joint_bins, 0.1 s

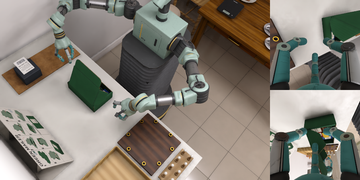R joints 87 57 -72 94 137 -102 -65, 527 -271 165, 11 43 -90, -71 66 23, 48, tips 0 -32 147, 27 16 146, -28 16 147. L joints 118 45 -120 93 -70 68 -54, 546 187 178, 10 -47 -88, 34 -82 47, 47, tips 0 32 147, 27 -16 147, -27 -16 147. Torso joints 262. Base. Camera 1044 561 1489, -43 -26 -86, -68 73 11

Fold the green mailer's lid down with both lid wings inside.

128 127 128 125 130 127 127 86 128 128 128 128 128 128 128 128 128 128 128 128 129 128 128 128 85 128 128 128 128 128 128 128 128 128 128 128 128 128
